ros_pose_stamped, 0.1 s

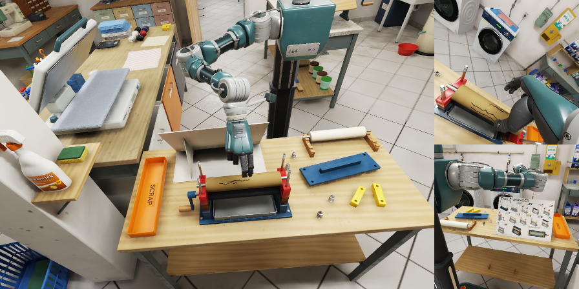R 641 -258 1094, 0 1 -100, 100 8 0, 71, tips 15 4 124, 24 90 125, 6 90 125, -10 40 66, -21 39 59. Base. Camera 1090 -277 1630, -70 -10 -71, -4 99 -10
pose: {position: {x: 0.6411, y: -0.2585, z: 1.0943}, orientation: {x: -0.678, y: -0.735, z: -0.003, w: 0.002}}
gripper: {position: 0.0711}
thumb: {thumb_x: 0.0150, thumb_y: 0.0041, thumb_z: 0.1241}
index: {index_x: 0.0237, index_y: 0.0901, index_z: 0.1254}
middle: {middle_x: 0.0061, middle_y: 0.0903, middle_z: 0.1252}
ring: {ring_x: -0.0096, ring_y: 0.0402, ring_z: 0.0658}
little: {little_x: -0.0212, little_y: 0.0390, little_z: 0.0594}
base: {forward: 0.0000, left: 0.0000, turn_left: 0.000}

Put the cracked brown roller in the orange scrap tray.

pose: {position: {x: 0.6409, y: -0.2687, z: 1.0594}, orientation: {x: -0.677, y: -0.736, z: -0.001, w: -0.001}}
gripper: {position: 0.0716}
thumb: {thumb_x: 0.0151, thumb_y: 0.0038, thumb_z: 0.1241}
index: {index_x: 0.0237, index_y: 0.0900, index_z: 0.1254}
middle: {middle_x: 0.0068, middle_y: 0.0905, middle_z: 0.1251}
ring: {ring_x: -0.0096, ring_y: 0.0398, ring_z: 0.0655}
little: {little_x: -0.0215, little_y: 0.0396, little_z: 0.0588}
